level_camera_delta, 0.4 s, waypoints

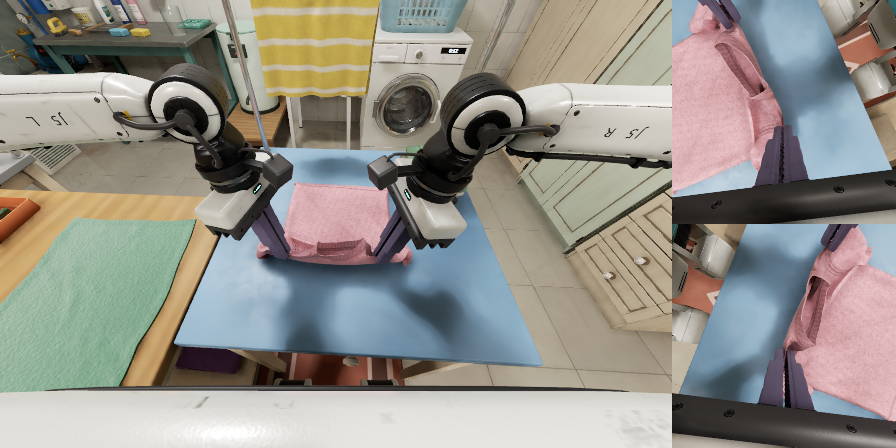R 86 361 209, -21 98 -4, -19 0 98, 4. L -102 359 219, 16 98 -6, -34 0 -94, 2. Base. Head 0 52. Camera 1227, 0 79 61, 100 0 0

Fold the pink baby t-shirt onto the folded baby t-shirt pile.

R504516479499497501496 L504516479499503498503 B500500500
